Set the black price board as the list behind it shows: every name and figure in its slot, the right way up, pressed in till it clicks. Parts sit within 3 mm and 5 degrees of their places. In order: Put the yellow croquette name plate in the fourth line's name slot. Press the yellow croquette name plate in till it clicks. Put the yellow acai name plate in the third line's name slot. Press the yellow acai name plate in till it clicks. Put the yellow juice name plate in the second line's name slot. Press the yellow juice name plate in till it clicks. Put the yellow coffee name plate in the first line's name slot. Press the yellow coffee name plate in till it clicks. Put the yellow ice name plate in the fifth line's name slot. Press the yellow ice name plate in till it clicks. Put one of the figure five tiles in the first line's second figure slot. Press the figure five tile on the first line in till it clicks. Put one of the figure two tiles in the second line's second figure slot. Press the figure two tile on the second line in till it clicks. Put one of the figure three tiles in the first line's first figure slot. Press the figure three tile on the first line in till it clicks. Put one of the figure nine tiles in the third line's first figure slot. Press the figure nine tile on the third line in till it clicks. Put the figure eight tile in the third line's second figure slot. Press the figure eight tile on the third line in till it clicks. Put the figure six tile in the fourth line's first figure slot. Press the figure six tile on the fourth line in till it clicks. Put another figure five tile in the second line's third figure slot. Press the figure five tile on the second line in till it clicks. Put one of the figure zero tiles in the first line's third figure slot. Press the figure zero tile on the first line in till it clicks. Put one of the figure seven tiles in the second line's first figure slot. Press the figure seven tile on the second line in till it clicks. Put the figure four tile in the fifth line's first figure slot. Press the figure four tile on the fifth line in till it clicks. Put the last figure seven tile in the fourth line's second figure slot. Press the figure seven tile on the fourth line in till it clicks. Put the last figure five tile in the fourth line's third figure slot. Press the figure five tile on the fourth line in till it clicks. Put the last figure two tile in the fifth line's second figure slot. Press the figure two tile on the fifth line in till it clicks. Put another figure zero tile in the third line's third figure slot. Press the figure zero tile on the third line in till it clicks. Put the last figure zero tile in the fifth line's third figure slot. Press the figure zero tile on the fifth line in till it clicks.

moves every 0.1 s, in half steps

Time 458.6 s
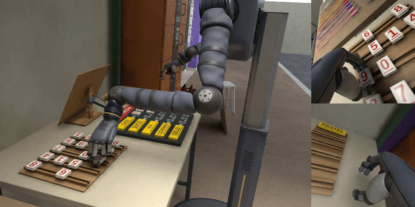C519 R523595648480597486415490552042t515518625i524575626m506576625r490540566l478539559e624519665 L461621443500600500532500595034t515479624i524430625m506429625r490460565l479461559e546563441

Ll501500497
L500496500i500506499m500505499r500500497l501500497
L500472500m500505498r500500497l501500497
L502448504i499507498e499488484
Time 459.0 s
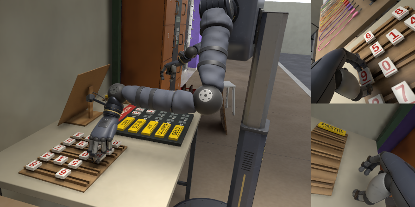C519 R523595648480597486415490552042t515518625i524575626m506576625r490540566l478539559e624519665 L461616443500600500532500595034t515478624i524430626m506429625r490460561l480461555e546563441

L512440525500510500500r500500497l500500498e506486479
L524448550500522500500e517488483
L536468571500530500500r500499497l500499498e525494488
L540484581500534500500e525496492
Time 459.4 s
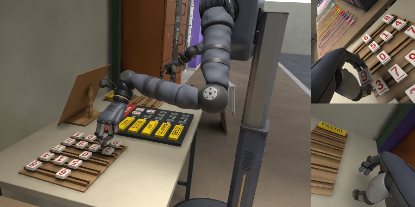C519 R523595648480597486415490552042t515518625i524575626m506576625r490540566l478539559e624519665 L467607455499600500548501588033t515478624i523430625m506430625r490460558l479460553e549561437

L541496587502536500500e524498496
L541502587502536500500r500499499l500499499e520500498
L543504587500536498500e516500501
L543502587500536500500e510502503
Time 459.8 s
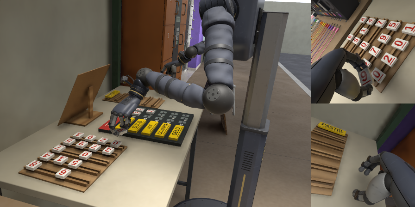C519 R523595648480597486415490552042t515518625i524575626m506576625r490540566l478539559e624519665 L476607474500600499570500572033t515478624i523430625m506430625r490459557l479459552e553560437

L541502587500538500500r499499499l500499499e508504503
L543502585502538500500e504504506
L541502587502536500500e501508510
L541502587500536500500e497512516
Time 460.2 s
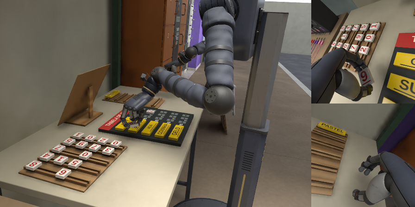C519 R523595648480597486415490552042t515518625i524575626m506576625r490540566l478539559e624519665 L485608493500600500587501549033t515478624i523430625m506430625r490458556l478458551e554562438

L541502585500536500500e495512518
L543502585502536498500e496514520
L543502587502536498500e494516525
L543502587500536500500
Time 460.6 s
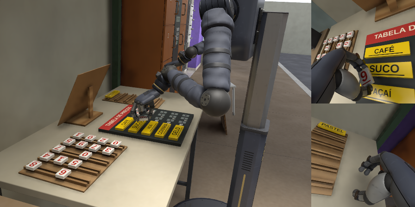C519 R523595648480597486415490552042t515518625i524575626m506576625r490540566l478539559e624519665 L495608512500600500597500524033t515478624i523430625m506430625r490458556l478458551e553565443

L541502587500536500500
L543502585502538500500
L543502585502538500500e488518533
L541502585500536500500e485520539
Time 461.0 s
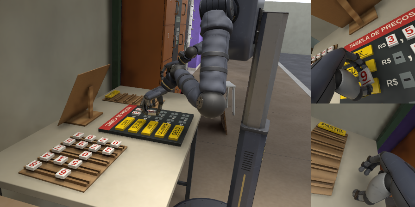C519 R523595648480597486415490552042t515518625i524575626m506576625r490540566l478539559e624519665 L504609531500600500600500495033t515478624i523430625m506430625r490458556l478458551e551569451

L541506587500536500500e487518543
L540512581502534498500e491516541
L529526558502524498500e494510527
L515536533502514500500
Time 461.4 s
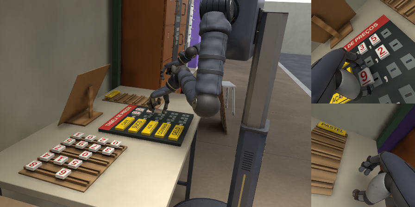C519 R523595648480597486415490552042t515518625i524575626m506576625r490540566l478539559e624519665 L511613546500600500597500474033t515478624i523430625m506430625r490458556l478458551e549573460

L507524512
L502508502500502500500
hold
hold
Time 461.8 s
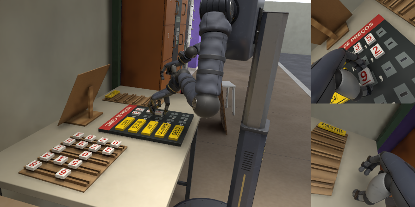C519 R523595648480597486415490552042t515518625i524575626m506576625r490540566l478539559e624519665 L512615547500600500596500472033t515478624i523430625m506430625r490458556l478458551e549573460

L498506498
L498512498500498500500
L500516498
L500516500
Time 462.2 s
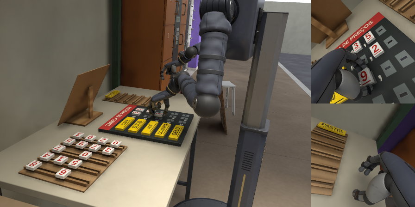C519 R523595648480597486415490552042t515518625i524575626m506576625r490540566l478539559e624519665 L511617547500600500596500473033t515478624i523430625m506430625r490458556l478458551e550573460

L500514500
L500512500
hold
L500502500
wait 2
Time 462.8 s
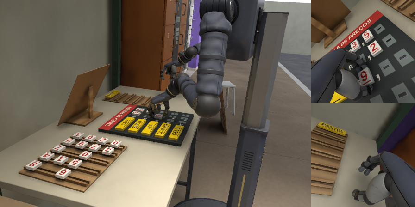C519 R523595648480597486415490552042t515518625i524575626m506576625r490540566l478539559e624519665 L511619547500600500596500473033t515478624i523430625m506430625r490458556l478458551e550573460

Lt501494499i500503499m500503499
Lt499500500i500501500m500501500
Lt500502500i500499500m500499500
Lt500503500i500497500m500497500
Lm500497500
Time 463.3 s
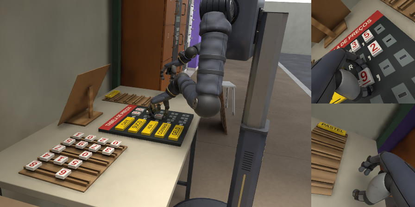C519 R523595648480597486415490552042t515518625i524575626m506576625r490540566l478539559e624519665 L511619547500600500596500473037t515480624i524428625m506428625r490458556l478458551e550573460

Lt500502500
hold
Lt500502500
Li500499500
hold
L500492500
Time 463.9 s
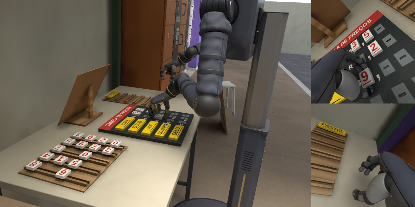C519 R523595648480597486415490552042t515518625i524575626m506576625r490540566l478539559e624519665 L511619547500600500596500473041t515482624i524426625m506426625r490458556l478458551e550573460

L500474500
L488468503502500506500i500499500m500499500r500500503l500501503
L465478511505500516500t500499500r500501504
L461496511505500518500r500502507l501502506
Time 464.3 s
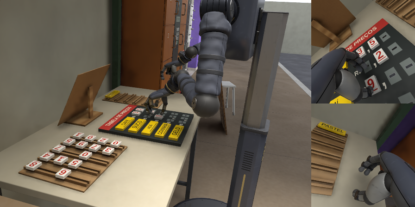C519 R523595648480597486415490552042t515518625i524575626m506576625r490540566l478539559e624519665 L507614549493600502596508473042t515482624i524425625m506425625r490459559l478459554e549573461

L478514506
L496526500r500500504l500500503e494498496
L502530500r500500502l500500502
L502534498r500500502
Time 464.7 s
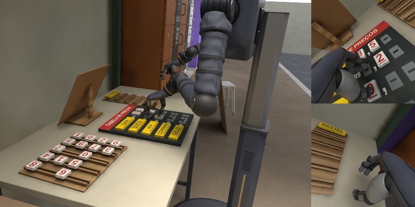C519 R524595647480597486415490552042t515518625i524575626m506576625r490540566l478539559e624519665 L505616550491600504596510473041t513481623i524425625m506425625r490460564l478460558e547573461

Lt503500501
L496532496l501500501
Lt504502502
L496532494498500504500t505502503
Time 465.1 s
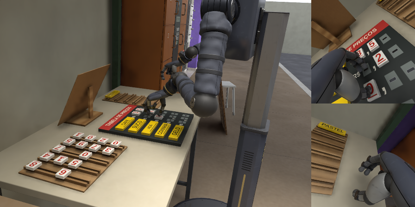C519 R524595647480597486415490552042t515518625i524575626m506576625r490540566l478539559e624519665 L505616550492600504596509473041t512481623i524425625m506425625r490460566l479461559e547573461

L498532494t506502503
hold
L498518496t506502502
L498492496t506503502
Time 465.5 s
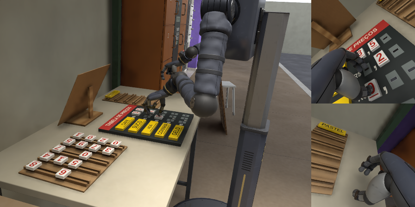C519 R524595647480597486415490552042t515518625i524575626m506576625r490540566l478539559e624519665 L505616549492600503596508473040t515480625i524425625m506425625r490460566l479461559e547573461

L487468485500494504500t505504501
L471450462502486504500t501501500
L457456437504478504500t497499499e491484463
L444476422506472502500e488478453
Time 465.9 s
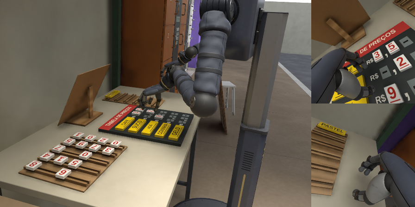C519 R524595648480597486415490552042t515518625i524575626m506576625r490540566l478539559e624519665 L498607539490599504598511485042t517482625i524425625m506425625r490460566l479461559e546571456

L435492415506470502500t497499499e492476452
L433498415504470500500e496476454
L433500415504470500500e495476458
L435500415504468502500e495476460
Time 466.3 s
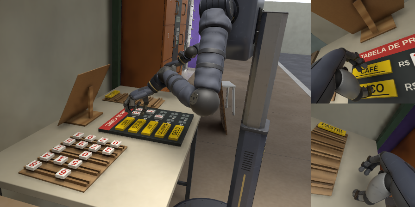C519 R523595648480597486415490552042t515518625i524575626m506576625r490540566l478539559e624519665 L483607521489599506599510508041t515482625i524425625m506425625r490460566l479461559e545566446

L437502415504468502500e495478464
L437502413504470500500e494480468
L435502413506470500500e494480472
L433500415506470502500e492482479
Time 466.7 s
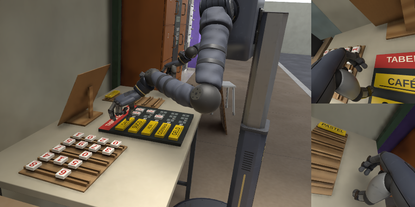C519 R523595648480597486415490552042t515518625i524575626m506576625r490540566l478539559e624519665 L469607502487599507594510531041t515482625i524425625m506425625r490460566l479461559e544561439

L435500415504470502500e491484483
L435500415504468502500e487488489
L435500415504468502500e485490493
L435500415504470500500e484492495
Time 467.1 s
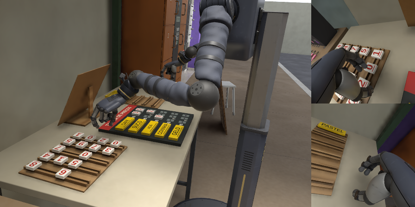C519 R523595648480597486415490552042t515518625i524575626m506576625r490540566l478539559e624519665 L454607483485599508584509553041t515482625i524425625m506425625r490460566l479461559e541558435

L435502415504470500500e480494498
L435502415504470502500e476496502
L435500415504470502500e472498504
L437500415504468500500e469498508
